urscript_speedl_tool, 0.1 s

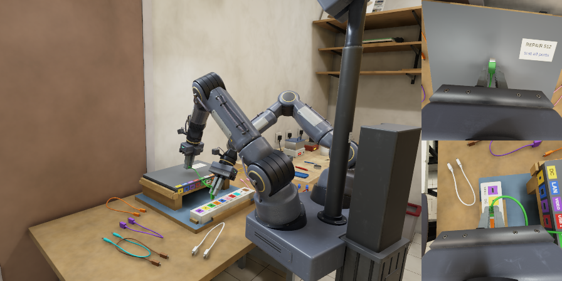R 22 432 1022, -40 82 -42, -73 0 68, 9. L -99 384 1222, -19 97 18, 68 0 73, 15. Base. Camera 543, 0 21 98, 100 -2 0

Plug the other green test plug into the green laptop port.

speedl(in_tool([-0.009, 0.008, 0.016, 0.00, 0.00, 0.00]), a=5) # right
rq_move(255) # right
speedl(in_tool([0.000, 0.000, 0.000, 0.00, 0.00, 0.00]), a=5) # left
rq_move(255) # left
set_base([0.000, 0.000, 0.00])
